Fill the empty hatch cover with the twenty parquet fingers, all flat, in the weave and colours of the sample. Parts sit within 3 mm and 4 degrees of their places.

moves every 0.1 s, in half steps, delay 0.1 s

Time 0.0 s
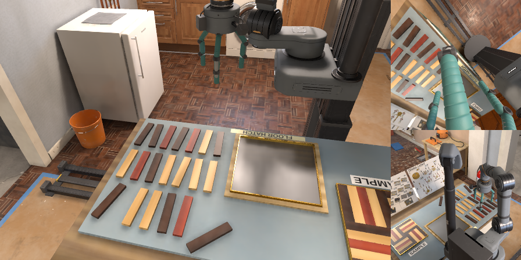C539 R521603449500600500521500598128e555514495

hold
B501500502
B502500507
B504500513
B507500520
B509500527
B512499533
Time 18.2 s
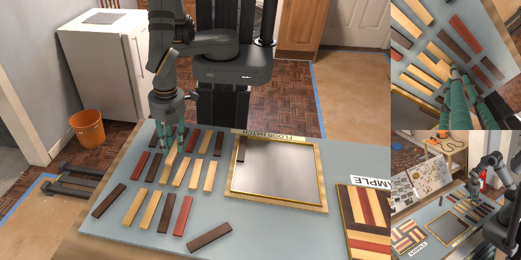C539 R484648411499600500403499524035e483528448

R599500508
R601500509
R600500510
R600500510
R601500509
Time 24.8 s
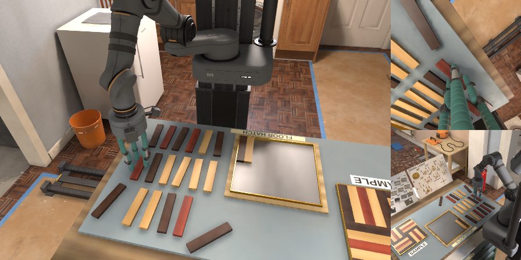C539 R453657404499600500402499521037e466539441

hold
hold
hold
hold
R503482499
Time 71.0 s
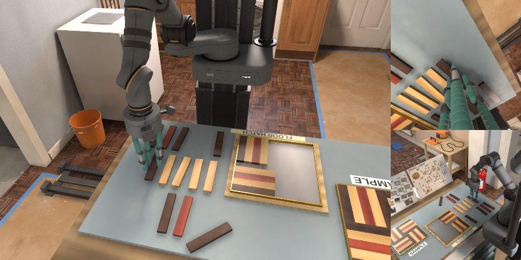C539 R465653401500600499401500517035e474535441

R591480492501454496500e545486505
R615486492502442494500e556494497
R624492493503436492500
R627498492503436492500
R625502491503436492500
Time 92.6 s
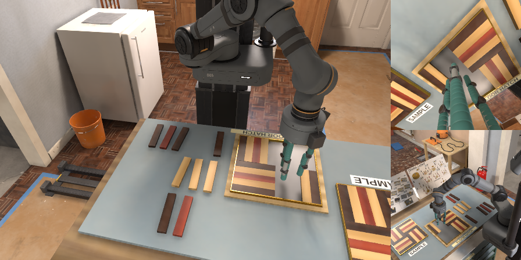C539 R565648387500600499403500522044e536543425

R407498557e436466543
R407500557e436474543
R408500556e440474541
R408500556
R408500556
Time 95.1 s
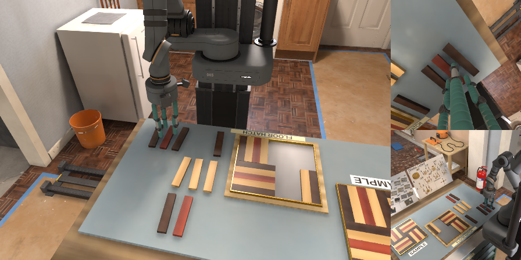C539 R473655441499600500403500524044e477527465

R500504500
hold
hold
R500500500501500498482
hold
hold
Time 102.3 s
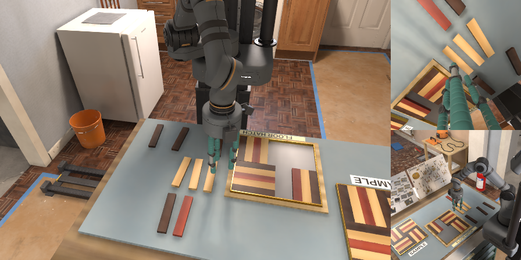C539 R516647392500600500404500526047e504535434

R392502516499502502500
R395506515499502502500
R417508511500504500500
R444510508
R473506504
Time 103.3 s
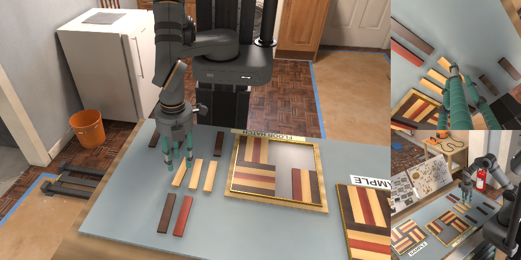C539 R487649396500600500404500529047e486534439

R500534500
R500524500
R502512501
R502504501
R500502500
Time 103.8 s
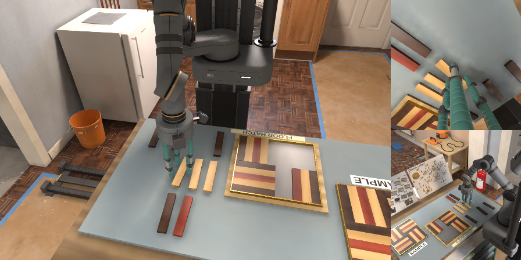C539 R487656396500600500404499529047e486538435

hold
R500500500500500500479
hold
hold
hold
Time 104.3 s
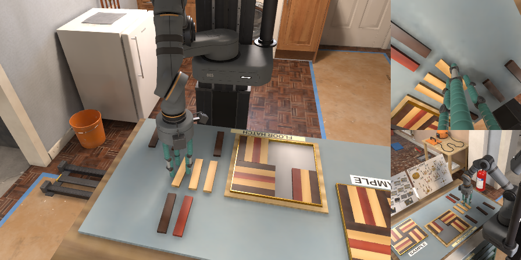C539 R487657396499600500404499529038e486538435

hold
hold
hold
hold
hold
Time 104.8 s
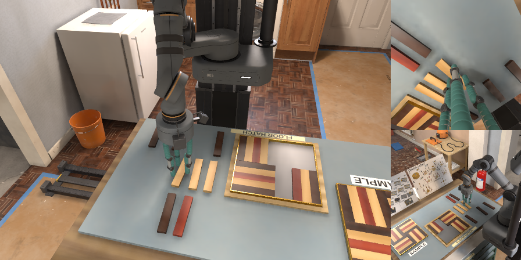C539 R487657396499600500404499529035e486538435

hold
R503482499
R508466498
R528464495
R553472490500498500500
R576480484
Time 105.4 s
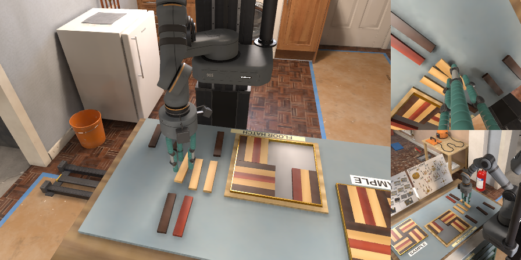C539 R491650396500600500404500529037e488535437

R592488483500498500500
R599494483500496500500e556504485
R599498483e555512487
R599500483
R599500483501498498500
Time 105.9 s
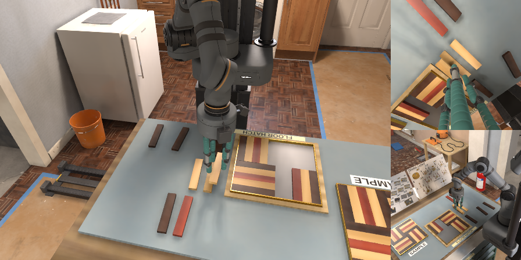C539 R517648391499600500404499527036e503535434

R600500481
R600502481498498499500
R596500484498496499500
R597500482
R597504482
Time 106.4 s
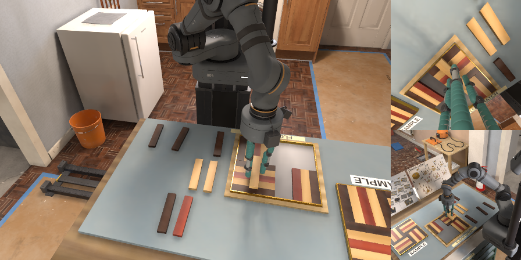C539 R545648387499600500403499524035e519539428

R595508482498498499500
R575510486498496499500
R551512494
R524508497
hold
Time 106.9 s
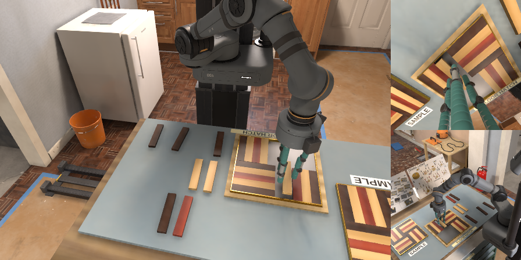C539 R565650384499600500403499522035e535544423

hold
hold
R501510498
R499522497
R499520497
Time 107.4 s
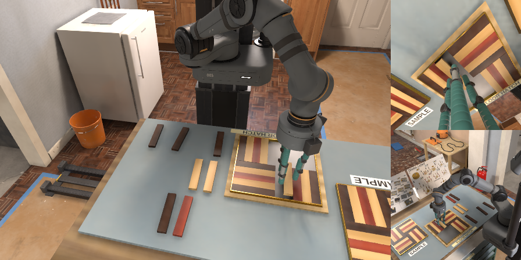C539 R565652384500600500403500522035e535545423

R501512498
R505504493
R508502488
hold
hold
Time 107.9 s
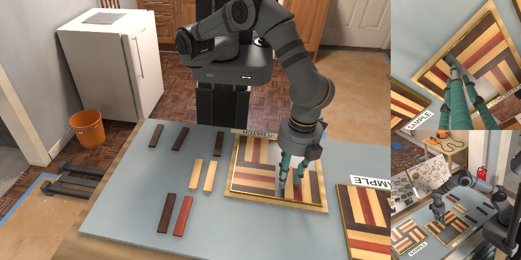C539 R566654382500600501403499522035e536547421

hold
hold
R499500497500500500511
hold
hold
hold
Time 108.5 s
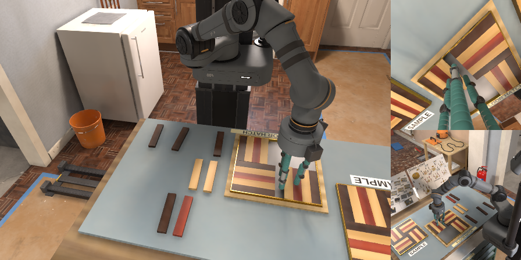C539 R566654382500600501403499522043e537548420

R501498503498500499503
R498486503
R491472506
R473472515
R450480526502498501500
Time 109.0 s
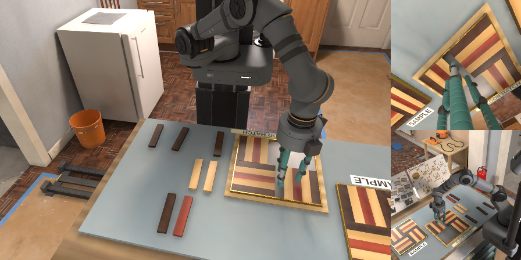C539 R565650383500600500403500522049e535545422

R428486541e446474536
R413490549500498500500
R407494555
R408498553
R409500551502498501500
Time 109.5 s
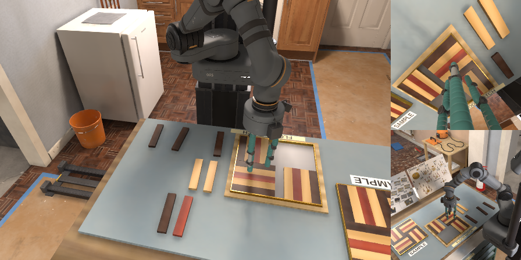C539 R543648395500600499402500521049e520537433

R408500553
R408498553502498501500
R408498553
R408500553
R408500553502498501500
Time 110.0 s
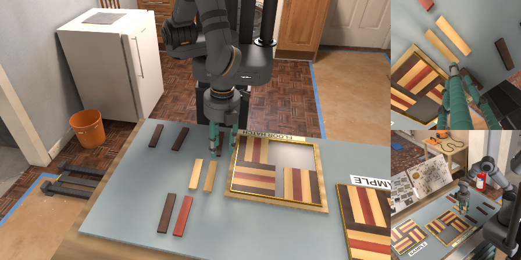C539 R517647409500600499402500519049e504529445

R408500553
R406500552502498501500
R407500550
R409500551502498501500e449494543
R408500553e449496545
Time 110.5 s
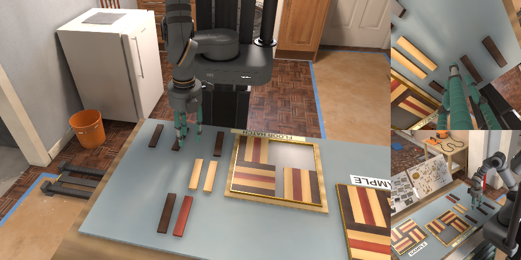C539 R491648423500600500402500517049e489525456

R408500553e451496539
R408502553502498501500e451498539
R413506549
R431508540
R452510528
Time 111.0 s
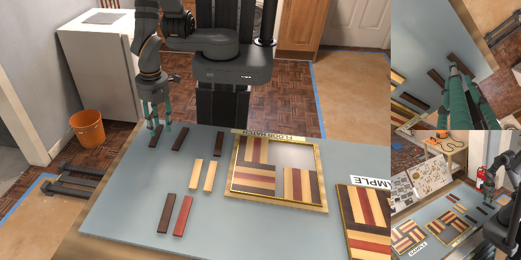C539 R466648437500600500401500516049e475525468

R475506512
R493502503
R500500500500498500500
hold
hold
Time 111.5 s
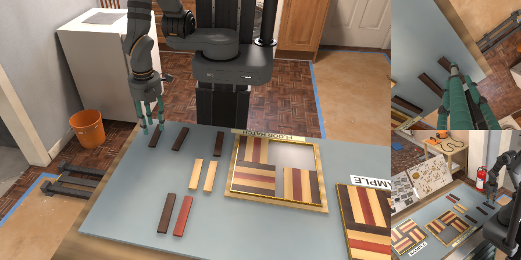C539 R461649440500600500401500515049e471525470

R500518500
R502532501500502500500
R500532500
R500524500
R500514500
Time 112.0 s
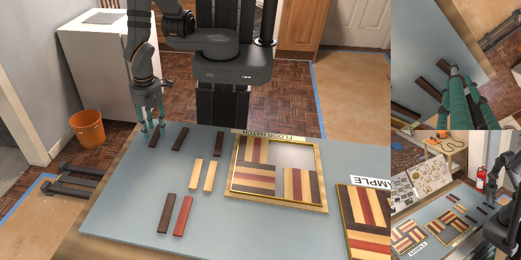C539 R461655440500600500401500516049e470528466

hold
hold
R501500498500500500477
hold
R500500500
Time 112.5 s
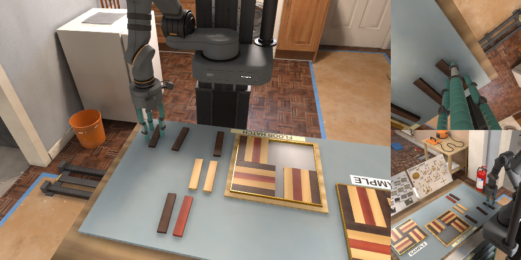C539 R461657440500600500401500516045e469530465

hold
hold
hold
hold
hold
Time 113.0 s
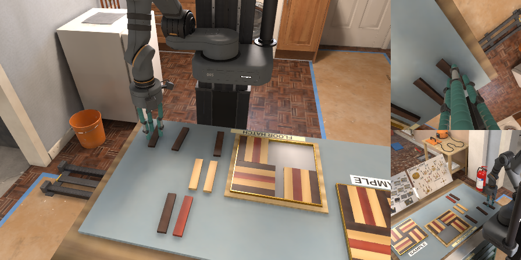C539 R461657440500600500401500516036e469530465

R503482499
R508466496
R526464487
R547468474
R567476459502502501500
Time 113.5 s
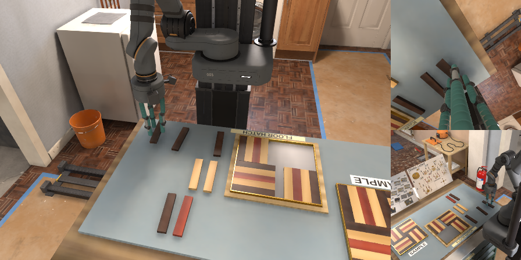C539 R465650438500600500401500516036e472526467

R583484450
R587492448500502500500
R588498449
R588502449
R588502449498502499500e545514463
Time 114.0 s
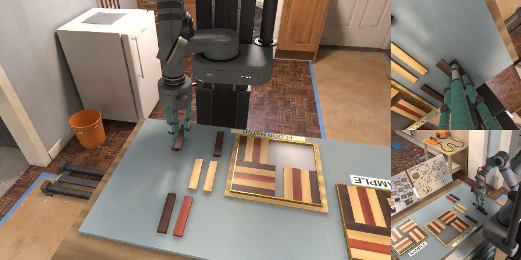C539 R488647425499600501402499518036e485524459

R590500447e547514467
R587500451e548514462
R586500450500502500500e550518462
R587500448e550518459
R588500449499502504500
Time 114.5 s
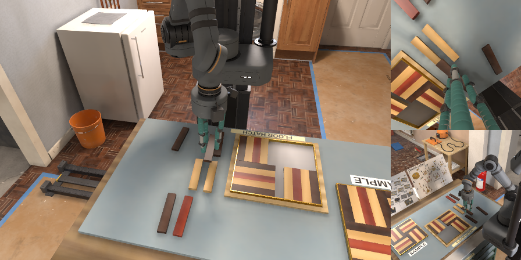C539 R513647411499600501402498520036e499528448

R587500448500502507500
R587500448500502507500
R586502450500500507500
R586502450500500507500
R587500448502502508500
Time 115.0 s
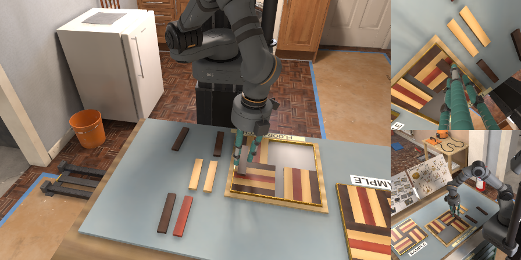C539 R537647397492600502402492521036e517535435

R587502448502502508500
R584508451499500509500
R567512463498500506500
R544512475498502503500
R519508486
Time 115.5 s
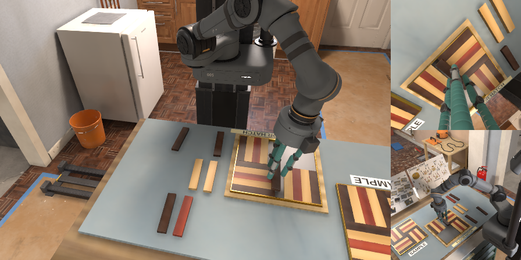C539 R559649385484599504404484522035e537544422

hold
hold
hold
R502508501
R503516499
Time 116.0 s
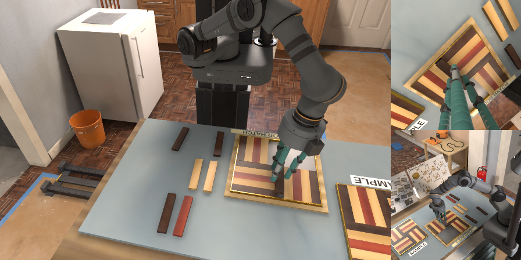C539 R560650384485599503404484522035e540546421

R503518499
R500512500
R501506498
R502502497
R505500493
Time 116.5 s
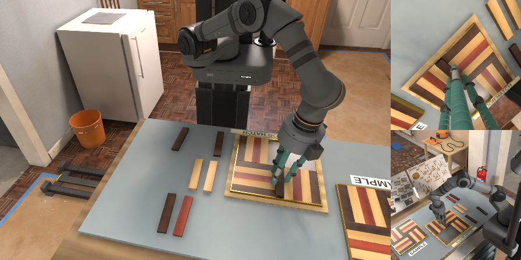C539 R561653384485599503404484522035e541548420

R506500492
R505500493
hold
hold
R501502496497500491500
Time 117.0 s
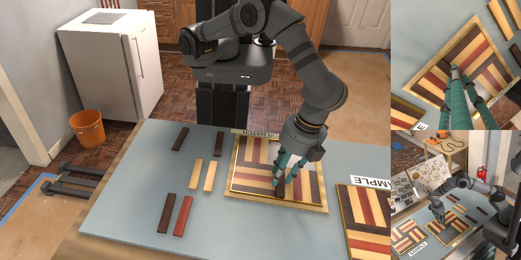C539 R561653383484599504404484522035e541549419

R499504497495500482500
R499506497495500479500
R499506497497500483500
R499504497498500489500
R500502500497500493500
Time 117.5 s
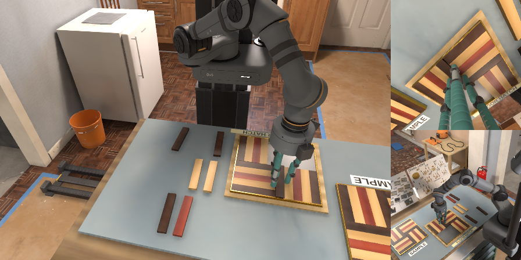C539 R560654383498600501403498522035e534547421

hold
hold
hold
R501500498500500500511
hold
hold
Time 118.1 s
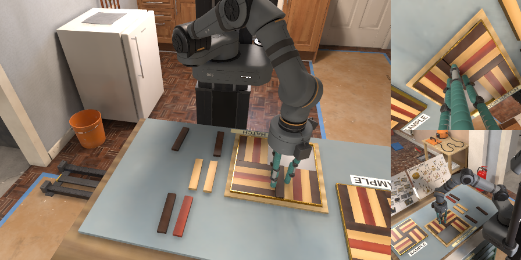C539 R560654383500600500403500522036e532546422

hold
hold
hold
R499492502500500500503
R496478502
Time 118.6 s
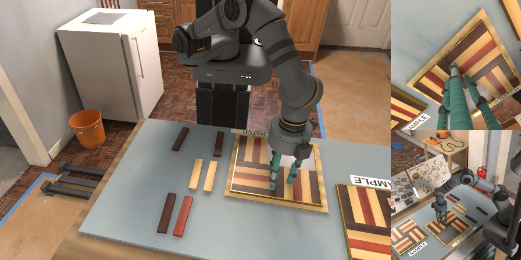C539 R560654383500600500403500522047e532546422

R485472511
R466476525
R444482539500502500500e455476537
R426488551
R416492559
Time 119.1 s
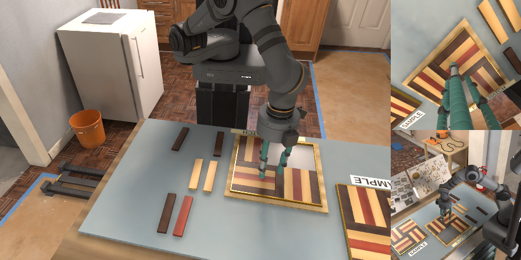C539 R551648390500600500403500523050e526540428

R416496559503502499500
R417500557
R417500557502502501500
R416500559502502501500
R415500560502504501500
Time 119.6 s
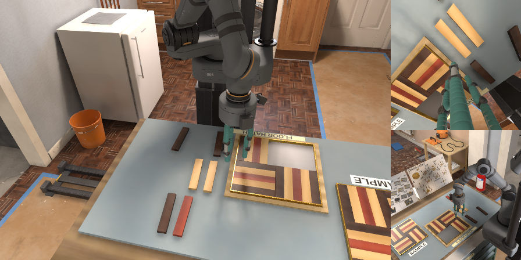C539 R527648405500600500403500525050e510532441

R416500559
R416500559
R416500559502502501500
R416500559
R416500559502502501500
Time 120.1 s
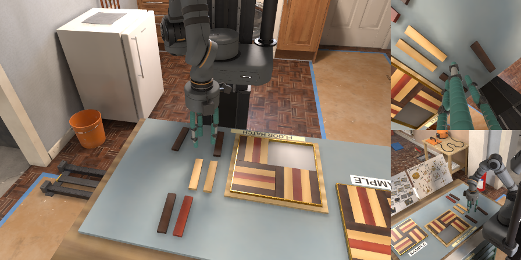C539 R504648422500600500404500527050e496526454

R419502558502502501500e457494545
R428506552502502501500
R447510539502502501500
R468510522
R487506508
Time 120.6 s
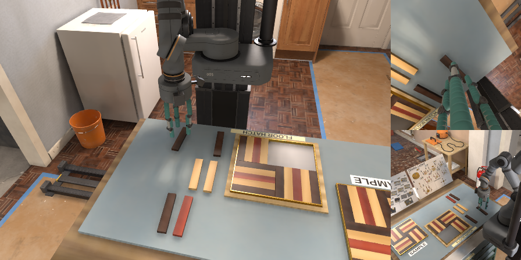C539 R485649435500600500404500528050e485524464

R496500502500502500500
hold
hold
R501518498
R503534499
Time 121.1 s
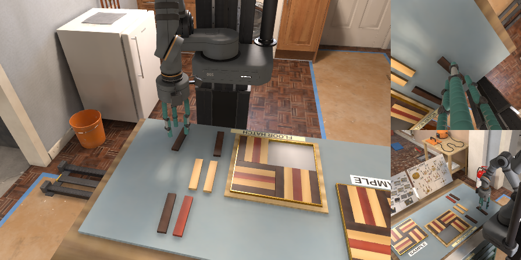C539 R484650435500600500404500529050e484524465

R502532501500502500500
R499522502
R500512500
R500506500
hold
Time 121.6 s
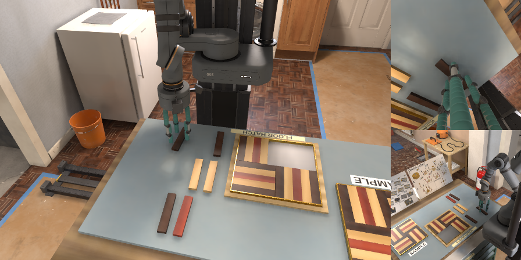C539 R484656435500600500405500530050e484529460

R500500500
R500500500500500500476
hold
hold
hold
hold
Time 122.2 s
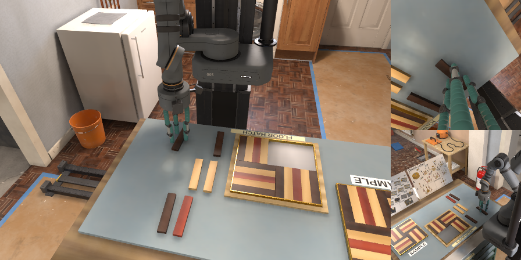C539 R484657435500600500405500530037e484529459

hold
hold
hold
hold
hold
